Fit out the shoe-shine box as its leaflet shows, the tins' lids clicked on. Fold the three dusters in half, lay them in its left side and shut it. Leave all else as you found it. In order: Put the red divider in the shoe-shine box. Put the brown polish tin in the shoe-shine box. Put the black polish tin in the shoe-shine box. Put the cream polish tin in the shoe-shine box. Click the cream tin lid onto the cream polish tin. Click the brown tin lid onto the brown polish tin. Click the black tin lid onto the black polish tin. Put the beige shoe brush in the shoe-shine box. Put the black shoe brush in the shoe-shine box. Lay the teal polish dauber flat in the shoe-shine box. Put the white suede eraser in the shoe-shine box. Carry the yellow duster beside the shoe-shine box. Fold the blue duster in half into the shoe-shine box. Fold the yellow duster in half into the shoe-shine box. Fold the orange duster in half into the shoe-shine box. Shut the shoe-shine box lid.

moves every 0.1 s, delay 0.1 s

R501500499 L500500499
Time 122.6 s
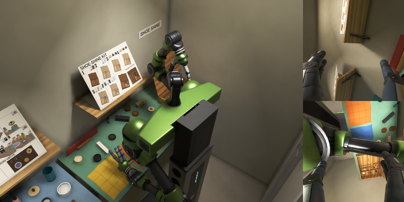C541 R551715561500600500428500570126t500425646i512574647m488574647e515735608 L448814491444437554455578543126t500575646i512426647m488426647e545803397

R501498499 L500498499
R501494499e500495500 L500495499e500495500
R500489499e499489500 L501489499e500489500
R500483498e499483500 L501483499e499482500
R500477498e499477500 L501477499e500477500
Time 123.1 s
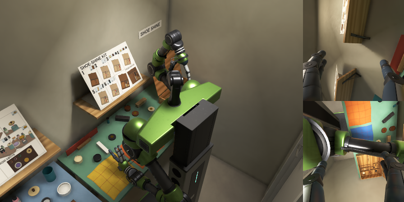C541 R551713561500600500428500570126t500425646i512574647m488574647e515732608 L448811491444437554455578543126t500575646i512426647m488426647e545800397

R501471498e500472500 L500471499e500474499
R501468499e501469500 L500468499e501472499
R501468499e501469500 L500468499e501472499
R501471499e500471500 L501470499e500473500
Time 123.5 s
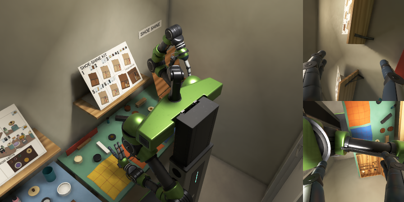C541 R551704561500600500428500570126t500425646i512574647m488574647e515722608 L448802491444437554455578543126t500575646i512426647m488426647e545791397

R501473499e500473500 L501473499e500474500
R500475499e500475500 L501475499e500475500
R500475499e500476500 L500476499e500476500
R500476499e500476500 L500476499e500476500
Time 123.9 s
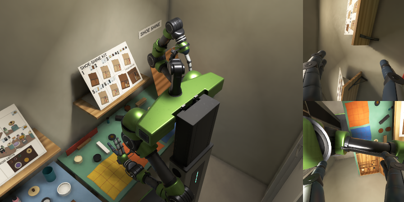C541 R551694561500600500428500570126t500425646i512574647m488574647e515713608 L448793491444437554455578543126t500575646i512426647m488426647e545782397

R501476499e500476500 L500476499e499476500
R501475498e500475500 L500474499e500475500
R501475498e500475500 L501475499e500475500
R501475498e500475500 L501475499e500475500
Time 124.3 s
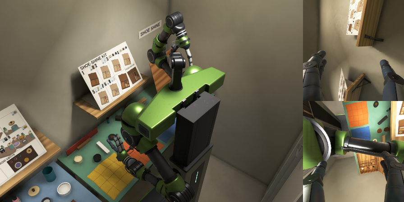C541 R551686561500600500428500570126t500425646i512574647m488574647e515704608 L448784491444437554455578543126t500575646i512426647m488426647e545774397

R501476499e500476500 L501476499e500475500
R501475499e500475500 L500475499e500475500
R500474499e500474500 L500474499e500475500
R500475499e500475500 L500475499e500475501
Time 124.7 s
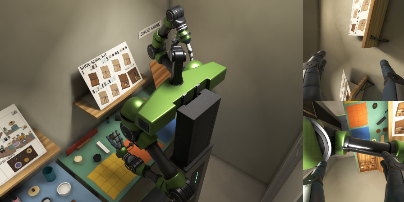C541 R551678561500600500428500570126t500425646i512574647m488574647e515696608 L448776491444437554455578543126t500575646i512426647m488426647e545765397

R500474499e500474500 L500475499e500474500
R501473499e500473500 L501473499e500473500
R501472498e500473500 L501473499e500473500
R501473498e500473500 L501473499e500474500
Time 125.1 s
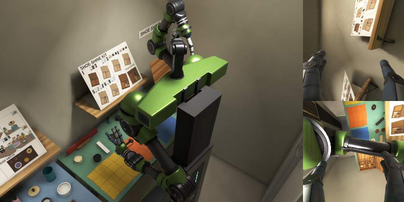C541 R551669561500600500428500570126t500425646i512574647m488574647e515687608 L448767491444437554455578543126t500575646i512426647m488426647e545756397

R501474498e500475500 L500475499e500475500
R501477499e500477500 L500477499e499476500
R501481499e499481501 L500480499e498477501
R500487499 L501486499e499482501
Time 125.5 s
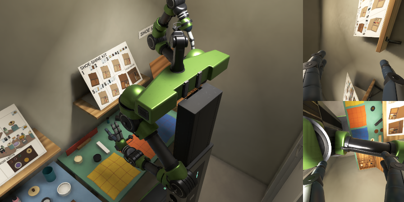C541 R551660561500600500428500570126t500425646i512574647m488574647e515679608 L448759491444437554455578543126t500575646i512426647m488426647e545748397

hold
hold
R501498499
hold
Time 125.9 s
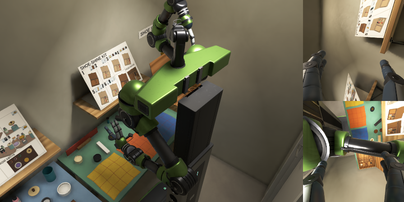C541 R551658561500600500428500570126t500425646i512574647m488574647e515677608 L448756491444437554455578543126t500575646i512426647m488426647e545745397

hold
R501499498
hold
R500499497498500500500 L500499499
R498498497495501499500
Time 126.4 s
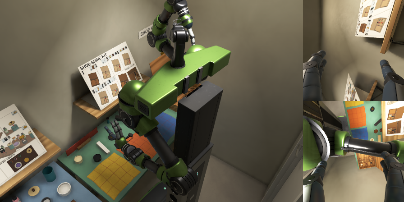C541 R551658561500600500428500570126t500425646i512574647m488574647e515677608 L448756491444437554455578543126t500575646i512426647m488426647e545745397

R495497496489501498500
R491497495484502498500
R487497494481503499500
R485498494480505500500
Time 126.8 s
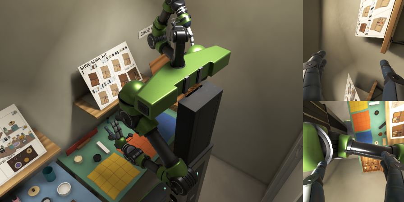C541 R548657559502599484430513570126t500425646i512574647m488574647e516683610 L448756491444437554455578543126t500575646i512426647m488426647e545745397

R483499494480506501500
R481500494479507502500
R479500494480508504500
R477501494481509505500
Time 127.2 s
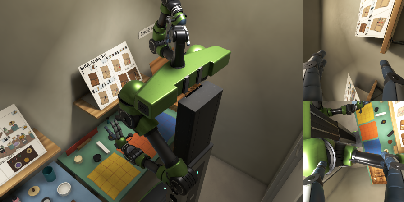C541 R542657557499592461435529570126t500425646i512574647m488574647e519693612 L448756491444437554455578543126t500575646i512426647m488426647e545745397

R476503494483510507500
R475504494484511509500
R474505494485513511500
R474506494487513512500
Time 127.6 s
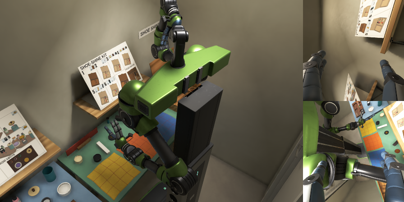C541 R532658555485582445441538571126t500425646i512574647m488574647e523703613 L448756491444437554455578543126t500575646i512426647m488426647e545745397

R474506495489514513500
R474506497490514513500
R473505499491515513500
R473505501492515514500
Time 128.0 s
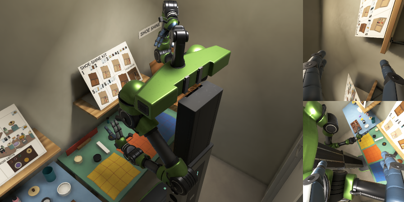C541 R523660554464571439447539575126t500425646i512574647m488574647e528712613 L448756491444437554455578543126t500575646i512426647m488426647e545745397

R474504503494516514500
R475504505495516514500
R476504507496517514500
R477504510496516514500
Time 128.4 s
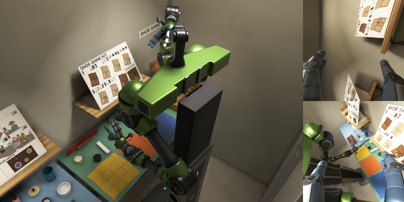C541 R513661556443559443456536582126t500425646i512574647m488574647e533720613 L448756491444437554455578543126t500575646i512426647m488426647e545745397

R478503513497517514500
R479503516497517514500
R480503518498517513500
R481503520498518513500
